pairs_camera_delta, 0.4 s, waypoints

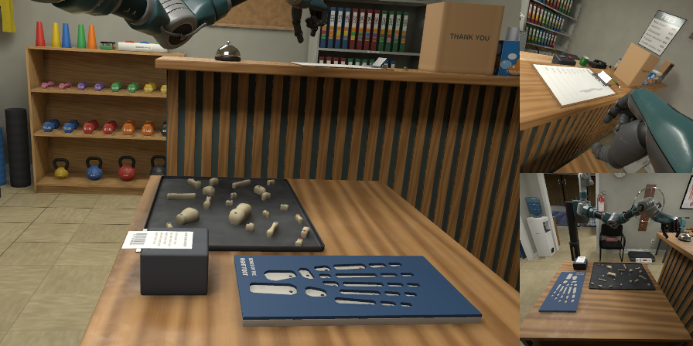R 130 -383 1369, 7 79 61, 72 -46 51, 20, tips 15 22 124, 15 72 125, 6 43 74, -10 40 66, -21 39 60. Base. Camera 413, 6 -97 -26

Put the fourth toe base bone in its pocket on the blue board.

position x=-81 y=+117 z=+30 rotation rx=-13.9 ry=-0.2 rz=+16.4 grip=+1 thumb thumb_x=+0 thumb_y=+0 thumb_z=+0 index index_x=+0 index_y=+0 index_z=+0 middle middle_x=+0 middle_y=+0 middle_z=+0 ring ring_x=+0 ring_y=+0 ring_z=-1 little little_x=+0 little_y=+0 little_z=+0 | base forward=+0 left=+0 turn_left=+0.0
